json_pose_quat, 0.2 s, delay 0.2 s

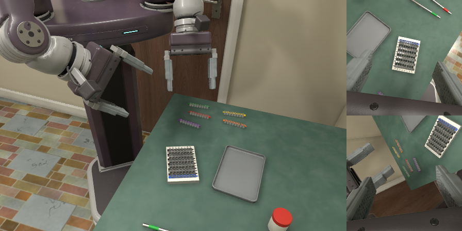R 417 19 289, -13 73 -67, 27 -62 -74, 94. L 381 168 249, 50 -12 -86, -24 -97 -1, 94. Camera 883 -52 614, -72 25 -65, 32 95 1
{"right": {"position": [0.417, 0.019, 0.289], "rotation": [0.408, -0.900, -0.151, 0.001], "gripper": 0.094}, "left": {"position": [0.381, 0.168, 0.249], "rotation": [0.028, 0.957, -0.115, 0.266], "gripper": 0.094}}

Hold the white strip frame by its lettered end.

{"right": {"position": [0.426, 0.032, 0.291], "rotation": [0.413, -0.857, -0.307, -0.025]}, "left": {"position": [0.384, 0.143, 0.251], "rotation": [0.035, 0.957, -0.131, 0.256]}}
